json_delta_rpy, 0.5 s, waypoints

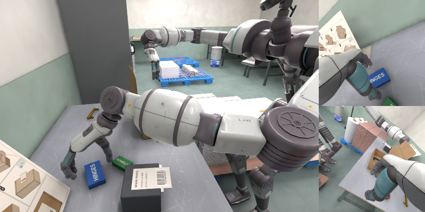R 545 -488 179, 0 -1 -100, 17 99 -1, 61, tips 21 17 153, 30 99 154, 6 99 154. L 966 66 56, 0 0 -100, -99 -15 0, 99, tips 21 1 154, 30 -117 155, 6 -120 155. Base. Camera 892 564 496, -30 -84 -44, -94 34 -2

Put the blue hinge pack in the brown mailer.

{"right": {"position": {"x": 0.0, "y": 0.1, "z": 0.3}, "grip": 0.51, "thumb": {"thumb_x": 0.2, "thumb_y": -0.4, "thumb_z": 0.0}, "index": {"index_x": 0.0, "index_y": 0.5, "index_z": 0.1}, "middle": {"middle_x": 0.0, "middle_y": -0.9, "middle_z": -0.4}}, "left": {"position": {"x": 0.3, "y": -0.1, "z": -20.0}, "rotation": {"roll": 0.0, "pitch": -0.1, "yaw": 0.0}, "grip": 0.71, "thumb": {"thumb_x": 0.1, "thumb_y": -6.6, "thumb_z": 0.0}, "index": {"index_x": -0.1, "index_y": 7.9, "index_z": 0.0}, "middle": {"middle_x": 0.1, "middle_y": 9.9, "middle_z": 0.0}}}
